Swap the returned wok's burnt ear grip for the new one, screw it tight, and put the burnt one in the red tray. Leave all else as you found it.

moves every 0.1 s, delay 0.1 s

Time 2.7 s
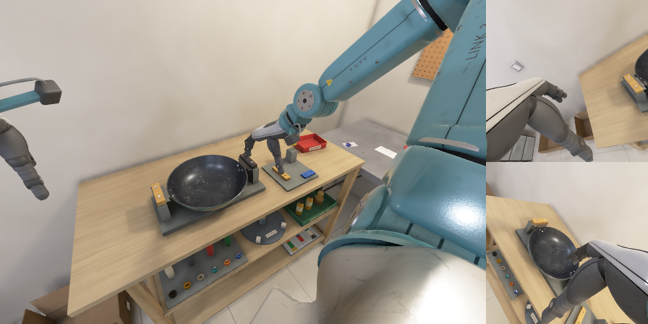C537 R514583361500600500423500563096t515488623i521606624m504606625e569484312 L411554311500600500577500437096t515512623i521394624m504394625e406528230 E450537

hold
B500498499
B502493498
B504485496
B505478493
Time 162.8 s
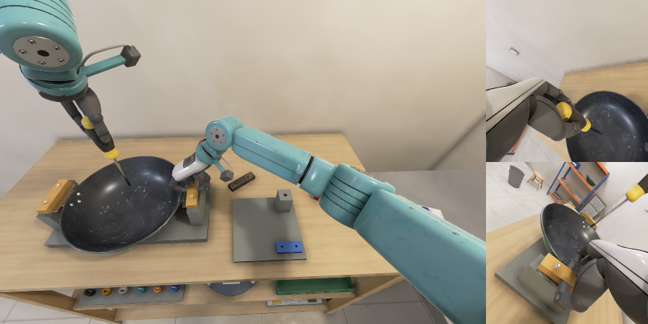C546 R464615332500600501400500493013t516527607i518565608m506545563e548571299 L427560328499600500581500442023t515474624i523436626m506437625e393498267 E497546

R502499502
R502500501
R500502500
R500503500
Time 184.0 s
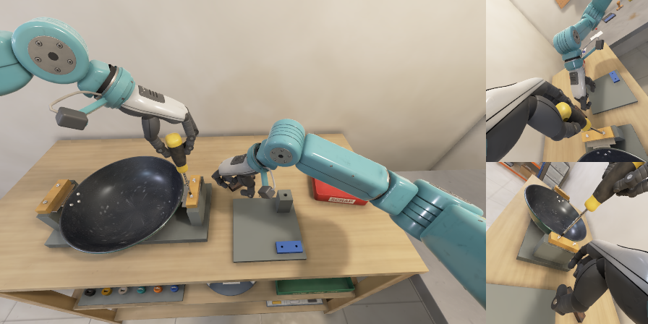C546 R494608327500600500410500543023t516521606i517573608m506544574e582576294 L465568326499600500414499450023t515474624i523436626m506437626e385525274 E497546

L500499501500452499500e511474502
L500500501500450500500
L500499501500445500500
L500500501500441500500e542476524
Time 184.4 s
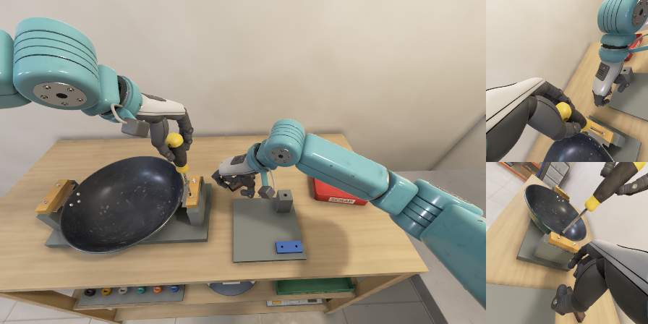C546 R494608327500600500410500543023t516521606i517573608m506544574e582576294 L465568326499600500458500409023t515474624i523436626m506437626e389515275 E497546

L499500502500439500500
L499499501500439500500
L500500500500439500500e554485520
L500501500499439501500e558475510
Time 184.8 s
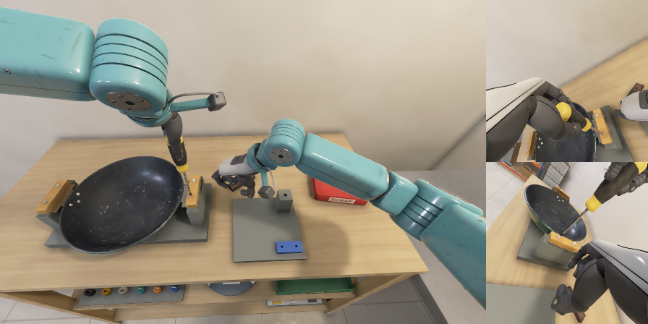C546 R494608327500600500410500543023t516521606i517573608m506544574e582576294 L465568326500600500540500408023t515474624i523436626m506437626e407508285 E497546

L499500500500439501500e557474503
L499499500500440500500e547488504
L499499499500440500500
L499500499500449500500e525508508
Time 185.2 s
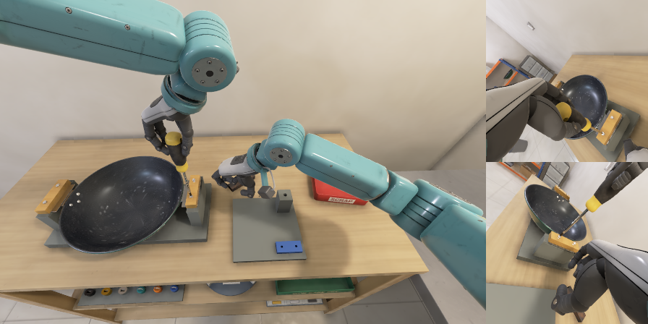C546 R494608327500600500410500543023t516521606i517573608m506544574e582576294 L464568326500600500598500483023t515474624i523436626m506437626e429499288 E497546

L499500500500472501500
L500499500
hold
hold
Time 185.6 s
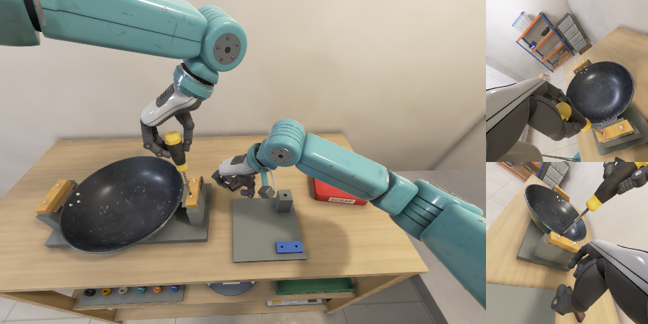C546 R494608327500600500410500543023t516521606i517573608m506544574e582576294 L464568326499600499596501529023t515474624i523436626m506437626e436502290 E497546

L500504500
L501507500500505499500
L501506500500525499500
L501504500500546500500e483488491
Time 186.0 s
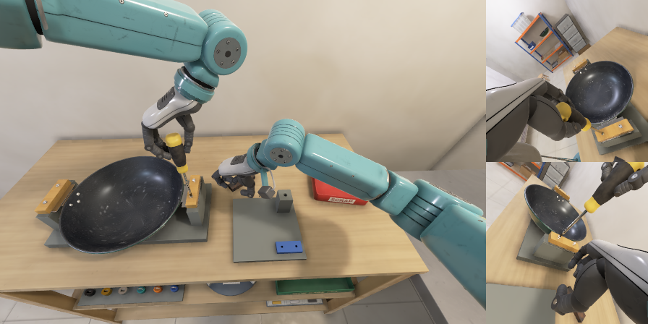C546 R494608327500600500410500543023t516521606i517573608m506544574e582576294 L464569326500600500596500527023t515474624i523436626m506437625e436502291 E497546

L501504500500558500500t502478494e474486488
L501503500500561500500e465489486
L501503499499562500500t502477493m500509496
L501503499499562500500
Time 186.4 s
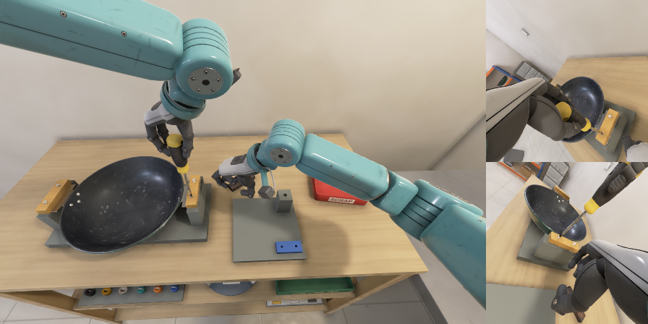C546 R494608328500600500410500543023t516521606i517573608m506544574e582577294 L465570326500600500593500464023t515474624i523436626m506437625e426497286 E497546

L501503499500562500500m500509497e446507481
L500503499500562500500
L500503498500560500500e447520478
L500503499500557500500
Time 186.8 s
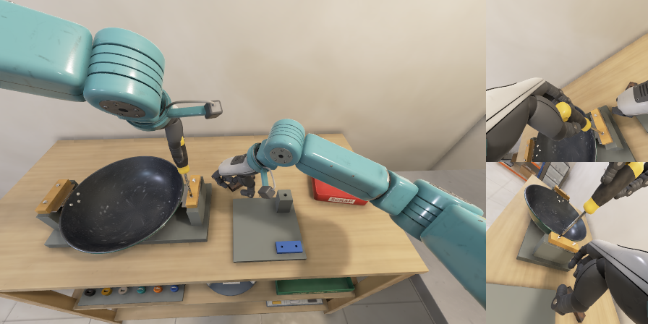C546 R494608327500600500410500543023t516521606i517573608m506544574e582576294 L465570326500600500531500405023t515474624i523436626m506437625e404499278 E497546

L500503499500552500500
L500503500500547500500t502478494
L499503500500544500500
L499503500500543500500
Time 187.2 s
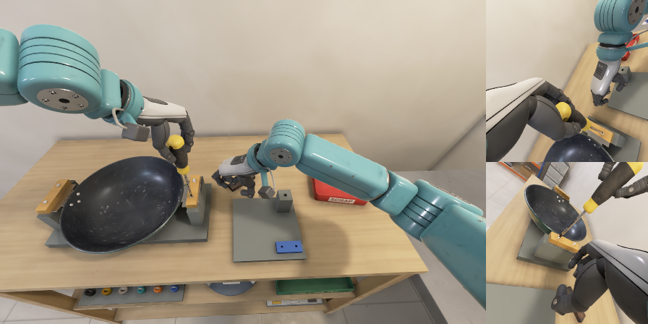C546 R494608328500600500410500543023t516521606i517573608m506544574e582577294 L466570326499600500448500414023t515474624i523436626m506437626e389509272 E497546

L500503500500542499500e493538510
Re500501500 L500503500500543500500t502479494i499512496m500508497e498548517
L499503500499549500500e509546523
L499503500499553500500t502480495
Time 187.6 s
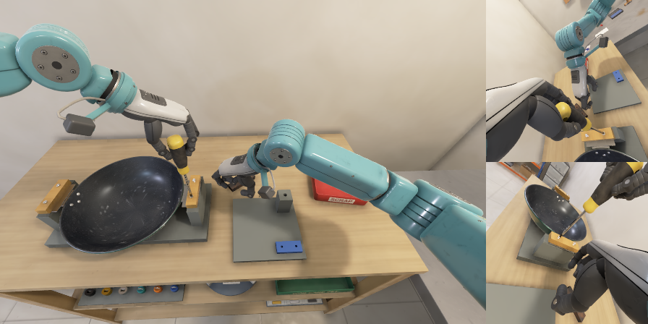C546 R494608328500600500410500543023t516521606i517573608m506544574e582577294 L466570326499600501409500459023t515474624i524436626m506437626e386523274 E497546

L500499499500535499500
L500495499500509499500
L499495500500480500500
L499497501500458501500
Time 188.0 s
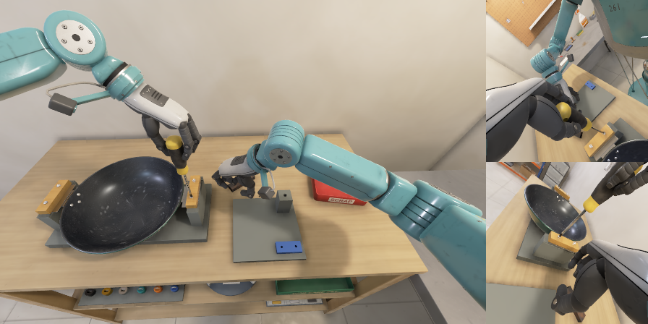C546 R494608328500600500410500543023t516521606i517573608m506544574e582577294 L466569325500600500400500505023t515475625i525437625m507437626e391531281 E497546

L500499500500450500500t502481495i498510497m499507497
L501499500500451499500t502482495e490480484
L501499500500453499500
L500499501500453499500
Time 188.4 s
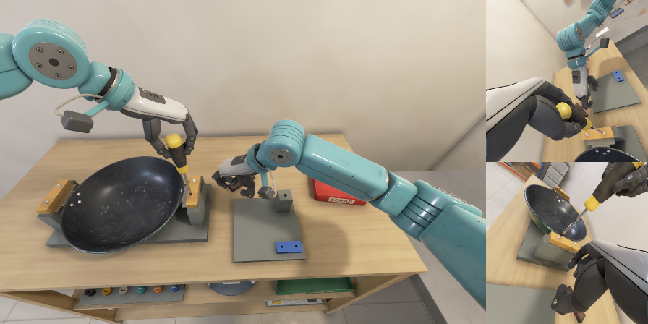C546 R494608328500600500410500543023t516521606i517573608m506544574e582577294 L465569326499600501412500452023t515475625i525436626m506437626e385525274 E497546

L500499501500452499500e514476505
L500500501500448500500
L500500501500443500500
L500500501500440500500e544477525
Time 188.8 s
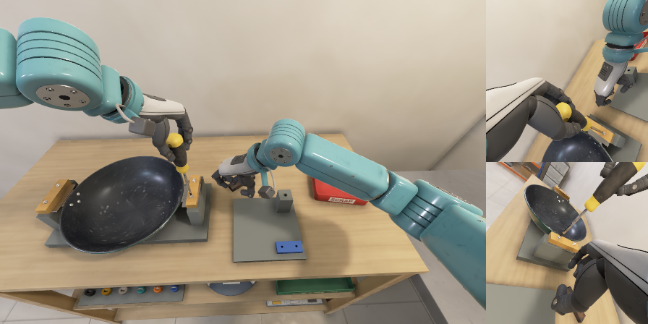C546 R494608327500600500410500543023t516521606i517573608m506544574e582577294 L465568326499600500472500404023t515475625i525436626m506437626e390515276 E497546

L500500501500440500500
L499499501500439500500e552485523
L499500500500439501500e556484518
L499500499499439501500e558475508
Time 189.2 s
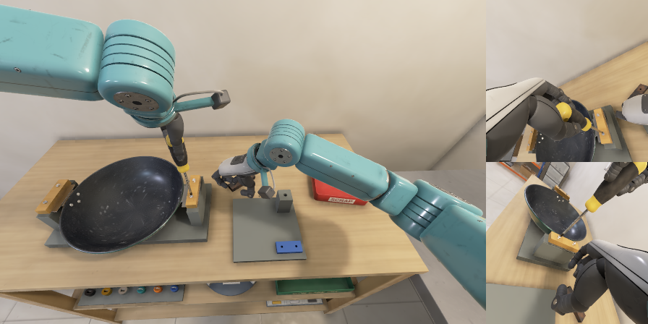C546 R494608327500600500410500543023t516521606i517573608m506544574e582577294 L465568326500600500545500411023t515475625i525436626m506437626e409507286 E497546

L500500499500440500500e555476502
L499499500501440500500
L499499500500440500500e532507509
L499500500499455500500e522506506
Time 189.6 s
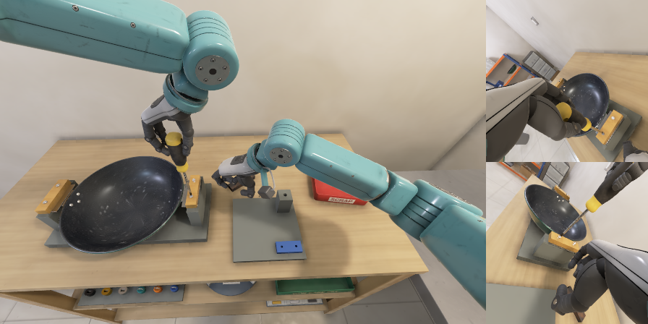C546 R494608327500600500410500543023t516521606i517573608m506544574e582577294 L464568326500600500598500478023t515475625i525436626m506437626e430500289 E497546

L500500500500479500500
hold
L500500499
hold
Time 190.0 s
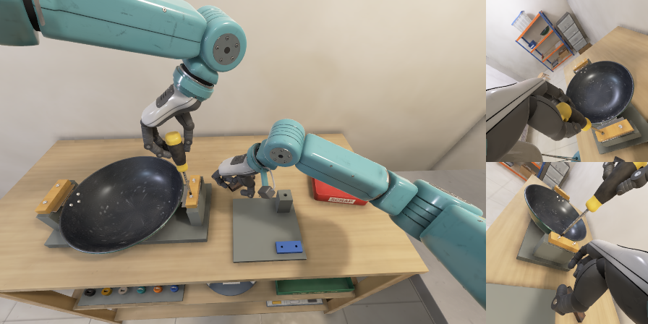C546 R494608327500600500410500543023t516521606i517573608m506544574e582577294 L464568326500600500596500530023t515475625i525436626m506437626e436501290 E497546

hold
L500500499
L500501498
L501504499t503481495i498511497
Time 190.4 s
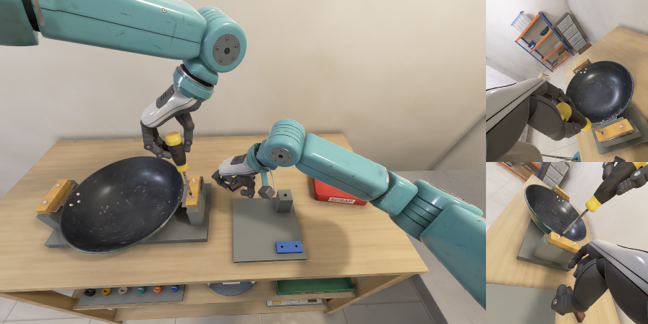C546 R494608327500600500410500543023t516521606i517573608m506544574e582577294 L464568326500600500596500529023t515475625i525436626m506437626e436501290 E497546

L501507500500506500500
L500505500500527500500
L500504500500548500500
L500504500499559500500e473487488
